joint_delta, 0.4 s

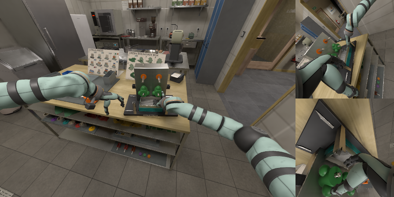R joints 68 37 -59 86 40 -50 -82, 685 -52 137, 99 12 3, -3 49 -87, 69, tips 12 -1 105, 18 80 106, 3 80 105. L joints 91 79 -77 115 107 -55 28, 499 178 200, 0 -1 -100, -71 71 0, 68, tips 13 1 104, 18 -80 105, 4 -80 105. Torso joints 232. Base. Camera 158 4 548, 78 3 -63, 3 -100 0

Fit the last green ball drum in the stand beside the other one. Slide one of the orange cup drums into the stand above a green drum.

R456527558620540359661499t500500500i500500500m500500500 L500499500499500500500499t500501500i500500500m500500500 B500500500
